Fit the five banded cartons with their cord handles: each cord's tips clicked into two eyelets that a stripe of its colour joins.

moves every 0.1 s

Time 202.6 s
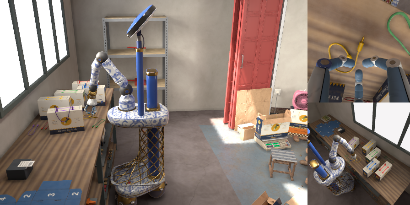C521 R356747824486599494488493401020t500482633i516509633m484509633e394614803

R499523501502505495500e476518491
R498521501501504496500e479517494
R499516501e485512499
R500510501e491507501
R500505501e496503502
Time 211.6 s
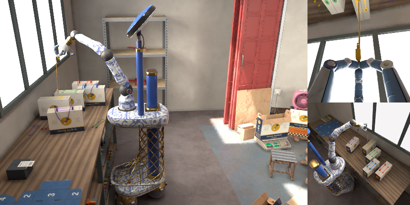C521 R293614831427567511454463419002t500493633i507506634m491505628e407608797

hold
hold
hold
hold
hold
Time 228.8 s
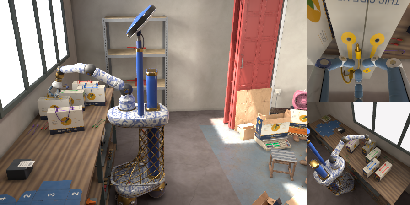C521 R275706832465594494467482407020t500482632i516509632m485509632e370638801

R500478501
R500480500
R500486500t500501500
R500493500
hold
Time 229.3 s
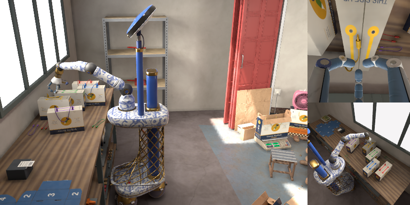C521 R275697832465594495467483407020t500482632i516509633m485509632e371636802

R500499500
hold
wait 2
R500505500500500498500
R499511500500499497500
R497518500501498495500
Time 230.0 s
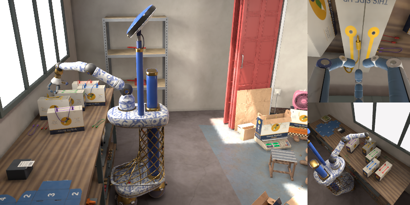C521 R275700832468594495468484407020t500482632i516509633m485509632e370638803

R497523500501498493500
R498522500500499494500
R499517500500499497500
R500510500
R500505500
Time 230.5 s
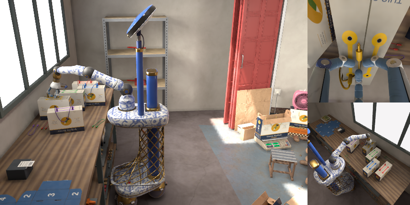C521 R274709832476597495469487406020t500482632i516509633m485509632e365645805

R500502500
hold
hold
R500501500
R500502500t500499500
Rt500499501i499500500
R500502500
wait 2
R500502499t500504501i496497500m504498500
R501502499
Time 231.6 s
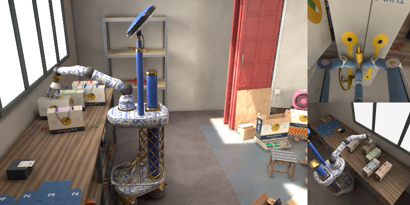C521 R274710832475597495469487406016t500485632i514508632m486508633e365645805

Rm504498500
Rt500503501i496497501m504498500
Rt500503501m504498500
Rt500503501i496498501m504498500
Rt500504500i496497500m504497500
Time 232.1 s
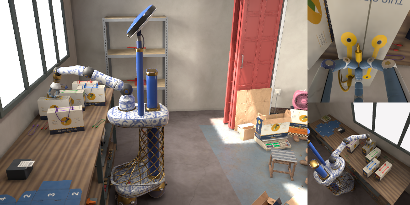C521 R274710832475597495469487406006t500489632i509505633m490506633e365645805

Rt500505500i496497500m505497500
Rt500505500i495497500m501500500
Rt500501499i499499499m502499499
Rt500503497i495497496m506497496
Rt500506496i492495494m509495495
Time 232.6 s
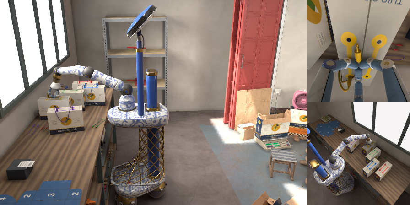C521 R274710832475597495469487406003t500491633i508504633m491505633e365645805

R499499500t500507495i490494493m510494493
R500495500
R500492500t500506496i492495494m505497496
R500490500t500504498i494496496m503499498
R500487501t500503498i495496497
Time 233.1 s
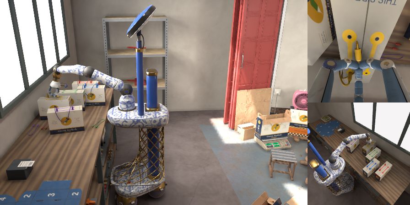C521 R274707832475597495469487406000t500492633i507505634m494503632e366644805

R500482501
R500479500m502499498
R500480499
R500485500
R501490500
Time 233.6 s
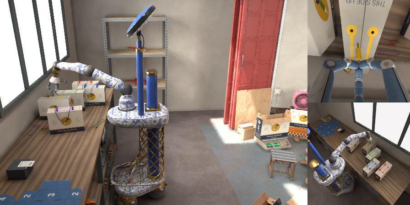C521 R274697832475597495469487406000t500492633i508505634m494503632e366643808

R500495500
hold
hold
hold
hold
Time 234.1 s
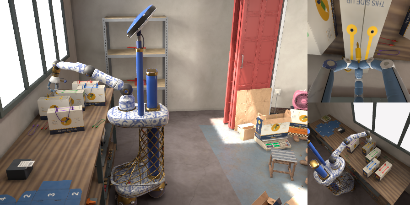C521 R274696832475597495469487406000t500492633i508505634m494503632e366643808

hold
R502498502500502501500
R504496503501504502500e505492489
R507494505501508505500
R509493508501511507500
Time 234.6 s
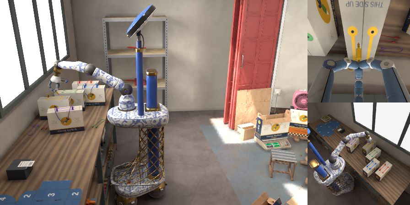C521 R276695833470595498461486409000t500492633i508505634m494503632e369639804

R512492511501514508500t500504497i494496496m503498498
R514493512501516510500i493496495m504498498
R513495511500515510500t500505497m505497497
R511496509500512508500t500506496i492495494
R507499507500509505500t500505497
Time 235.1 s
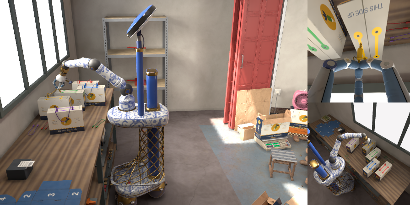C521 R282691839455589508442478421000t500492633i507505634m494503632e380626795

R505500504500506503500t500504497i494496496m502499498
hold
hold
R500500500500500500500
hold
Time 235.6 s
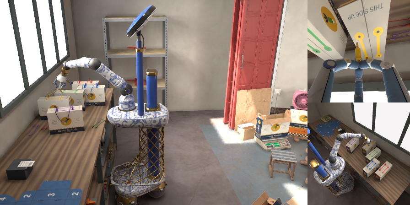C521 R283691840454588510440477423000t500492633i507505634m494503632e382625794

hold
hold
hold
R500503499
R499507499
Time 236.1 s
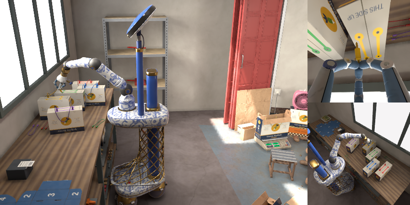C521 R283692840454588510440477423000t500492633i507505634m494503632e382625794

R498511498
R497514498
R497513498
R496511499
R496508500
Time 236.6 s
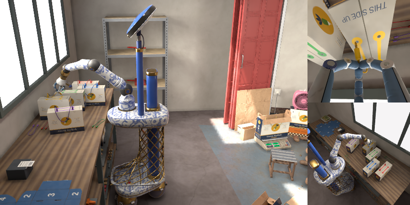C521 R281699839454588510440477423000t500492633i507505634m494504632e380627794

R496505501
R497503501
R498502500e497504498
R501501500
R503500500
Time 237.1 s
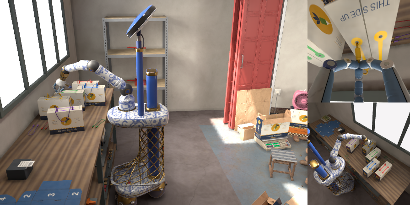C521 R280701839454588510440477423000t500492633i507505634m494504632e378629794

R506499501
R507500500
R508500500
R508500500
R506500500
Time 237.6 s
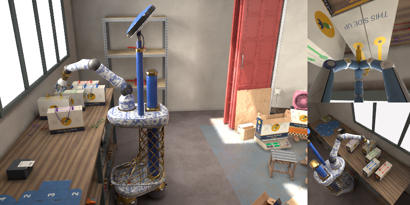C521 R284700839453588510440477423000t500492633i507505634m494504632e381626793

R504501500m503498498
R502501500i493496495m504498497
Rt500505497i493495495m505497497
Rt500505496i492495494
Rt500506496i491494494m506497496
Rt500508495i489493492m508495494
R500503501t500512491i484490486m513492489
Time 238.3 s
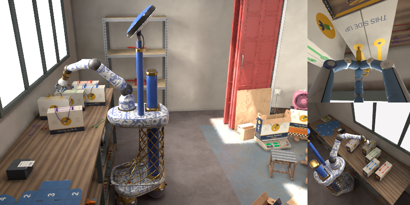C521 R285700839454588510440477423000t500492633i507505633m495503632e382625793

R500506501t500514489i481488483m515491486
R500510500
R500513500m515491485
R500515500
R500516499
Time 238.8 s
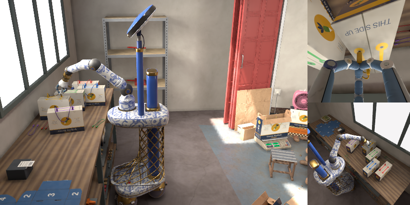C521 R285704840453588510440476423000t500494632i507505633m495503631e381626793

R499517499
R498517499
hold
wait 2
R499512499
R499509499500500500500t500510492i484489486m513492488
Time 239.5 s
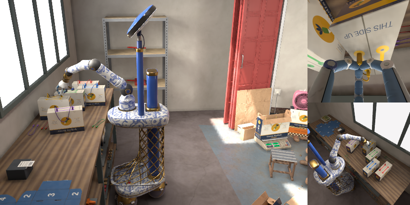C521 R285705840453588510440476423000t500494632i507505632m495503631e381626793

R499503499t500501496i494495493m504497494
R500501499t500491501i505502499m493504500
R500501499500500501500t500488501i510504500m489507501
R500500500t500487503i511505502m487507503
R499498500t500491502i510504502m492504502
